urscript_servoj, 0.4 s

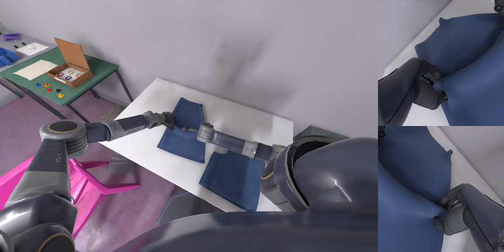R joints 60 41 -110 96 0 -75 83, 463 -200 797, 1 -1 -100, 89 -45 1, 17, tips 15 34 123, 21 65 125, 4 67 125, -13 65 122, -27 67 109. L joints 10 70 -117 56 66 -17 25, 584 -29 796, 6 -4 -100, -72 69 -7, 17, tips 15 -33 123, 21 -63 125, 4 -66 125, -13 -64 121, -27 -66 109. Torso joints 631. Base. Head -15 56. Camera 102 -19 1480, 54 -14 -83, -26 -97 0
servoj([1.0558, 0.7140, -1.9176, 1.6813, 0.0072, -1.3045, 1.4545]) # right
rq_move(209) # right
set_thumb([0.015, 0.034, 0.123]) # right
set_index([0.021, 0.065, 0.125]) # right
set_middle([0.004, 0.067, 0.125]) # right
set_ring([-0.013, 0.065, 0.122]) # right
set_little([-0.027, 0.067, 0.109]) # right
servoj([0.1824, 1.2237, -2.0416, 0.9840, 1.1594, -0.2995, 0.4338]) # left
rq_move(209) # left
set_thumb([0.015, -0.033, 0.123]) # left
set_index([0.021, -0.063, 0.125]) # left
set_middle([0.004, -0.066, 0.125]) # left
set_ring([-0.013, -0.064, 0.121]) # left
set_little([-0.027, -0.066, 0.109]) # left
set_torso([0.631])
set_base([0.000, 0.000, 0.0000])
set_head([-0.2616, 0.9762])

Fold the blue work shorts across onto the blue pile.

servoj([1.0534, 0.7121, -1.9183, 1.6734, 0.0126, -1.3030, 1.4529]) # right
rq_move(199) # right
set_thumb([0.015, 0.030, 0.124]) # right
set_index([0.021, 0.064, 0.125]) # right
set_middle([0.004, 0.064, 0.125]) # right
set_ring([-0.013, 0.062, 0.122]) # right
set_little([-0.027, 0.064, 0.109]) # right
servoj([0.1798, 1.2218, -2.0450, 0.9781, 1.1691, -0.3020, 0.4268]) # left
rq_move(254) # left
set_thumb([0.017, -0.047, 0.119]) # left
set_index([0.021, -0.057, 0.123]) # left
set_middle([0.004, -0.062, 0.124]) # left
set_ring([-0.013, -0.061, 0.121]) # left
set_little([-0.027, -0.063, 0.109]) # left
